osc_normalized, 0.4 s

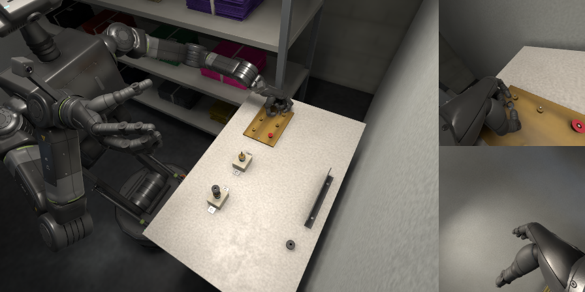R 522 -114 1365, 73 68 11, 68 -74 4, 96, tips 15 -12 123, 21 106 124, 4 106 125, -13 107 122, -28 104 102. L 591 389 865, 31 -29 -91, -69 -72 0, 16, tips 17 -25 106, 17 -69 108, 6 -43 74, -10 -40 66, -22 -39 60. Base. Camera 798 -297 1652, -36 46 -81, 86 49 -11

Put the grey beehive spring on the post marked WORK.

[0.000, 0.000, 0.000, 0.000, 0.000, 0.000, -1.00, 0.000, 0.000, 0.000, 0.000, 0.000, 0.000, 0.000, 0.000, 0.000, 0.000, 0.000, 0.000, 0.000, 0.000, 0.000, 0.000, 0.000, 0.000, 0.000, 0.000, 0.000, 0.83, 0.007, -0.035, 0.000, 0.005, 0.049, 0.001, 0.000, 0.000, 0.000, 0.000, 0.000, 0.000, 0.000, 0.000, 0.000, 0.000, 0.000, 0.000]
